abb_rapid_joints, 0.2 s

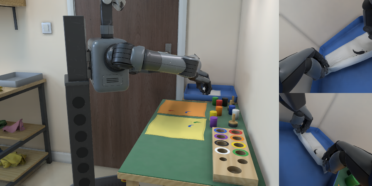R joints 76 24 -70 75 -148 70 -99, 658 82 800, 22 6 -97, 97 -11 21, 0, tips 17 46 120, 25 58 124, 6 58 124, -13 53 121. L joints 42 44 -38 83 37 -50 22, 745 236 799, 21 3 -98, -94 26 -20, 0, tips 14 -45 120, 24 -57 124, 6 -58 124, -13 -53 121. Torso joints 530. Base. Camera -150 -1302 1220, 26 93 -26, 96 -27 -1
T_ROB_R: MoveAbsJ [75.7,24.3,-70.1,74.6,-148.2,69.5,-99.1], vmax, fine, tool0;
T_ROB_R: g_MoveTo 0.0;
T_ROB_R: Set_thumb [16.7,46.3,119.6];
T_ROB_R: Set_index [24.5,58.2,124.3];
T_ROB_R: Set_middle [5.6,57.7,123.8];
T_ROB_R: Set_ring [-13.1,52.8,121.1];
T_ROB_L: MoveAbsJ [41.7,44.1,-37.9,82.6,37.5,-49.9,22.5], vmax, fine, tool0;
T_ROB_L: g_MoveTo 0.0;
T_ROB_L: Set_thumb [14.4,-45.0,120.5];
T_ROB_L: Set_index [24.4,-57.1,124.0];
T_ROB_L: Set_middle [5.6,-58.3,124.1];
T_ROB_L: Set_ring [-13.1,-52.5,121.0];
Set_torso [529.8];
Set_base [0.0,0.0,0.0];

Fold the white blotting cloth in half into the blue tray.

T_ROB_R: MoveAbsJ [75.8,24.1,-69.9,74.3,-147.6,69.8,-99.5], vmax, fine, tool0;
T_ROB_R: g_MoveTo 0.6;
T_ROB_R: Set_thumb [18.7,57.3,115.6];
T_ROB_R: Set_index [23.5,46.2,120.3];
T_ROB_R: Set_middle [5.6,52.7,121.8];
T_ROB_R: Set_ring [-13.1,56.7,121.1];
T_ROB_L: MoveAbsJ [42.0,44.3,-38.0,82.7,37.9,-50.7,22.2], vmax, fine, tool0;
T_ROB_L: Set_thumb [19.4,-59.0,114.5];
T_ROB_L: Set_index [23.4,-46.1,119.0];
T_ROB_L: Set_middle [5.6,-52.3,121.2];
T_ROB_L: Set_ring [-13.1,-55.5,121.0];
